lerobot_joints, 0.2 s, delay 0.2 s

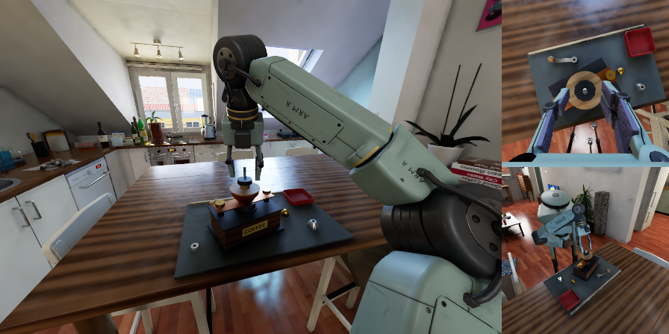R joints 41 124 -49 91 -69 111 53, 646 129 201, 36 8 -93, 22 -97 0, 54. Torso joints 599. Base. Head 13 19. Camera 247 21 352, 92 21 -32, 22 -97 0
{"j1.pos": 41.1, "j2.pos": 124.0, "j3.pos": -49.2, "j4.pos": 91.1, "j5.pos": -68.5, "j6.pos": 110.6, "j7.pos": 53.3, "grip.pos": 45, "t1.pos": 599.1, "forward.pos": 0.0, "left.pos": 0.0, "turn_left.pos": 0.0, "pan.pos": 12.9, "tilt.pos": 19.0}

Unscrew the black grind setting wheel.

{"j1.pos": 41.6, "j2.pos": 123.0, "j3.pos": -49.7, "j4.pos": 93.5, "j5.pos": -68.7, "j6.pos": 109.5, "j7.pos": 54.8, "grip.pos": 45, "t1.pos": 599.1, "forward.pos": 0.0, "left.pos": 0.1, "turn_left.pos": 0.0, "pan.pos": 12.9, "tilt.pos": 19.0}
